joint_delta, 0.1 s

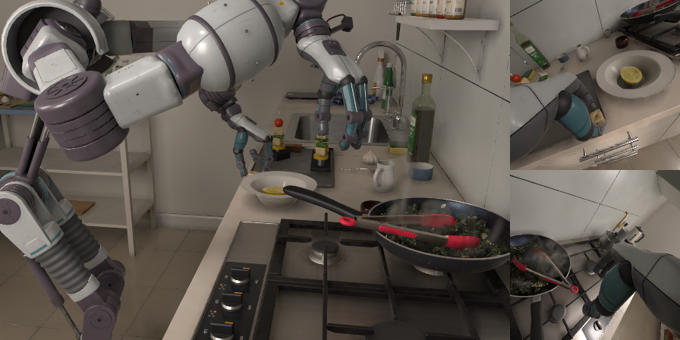R joints 75 74 -31 102 43 -115 80, 627 -655 269, -3 -1 -100, 25 -97 1, 76, tips 21 10 153, 30 106 155, 5 106 155. L joints 114 22 -111 123 40 -67 106, 552 -145 30, -5 -17 -98, -97 25 0, 20, tips 22 -30 153, 23 -86 155, 8 -54 93. Torso joints 490. Base. Camera 355 -1470 480, 14 94 -32, 99 -15 0

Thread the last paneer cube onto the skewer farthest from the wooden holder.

R500500500500500501500501t500500500i500501500m500499500 L499499500500499500501499t500499500i500500500m500500500 B500500500
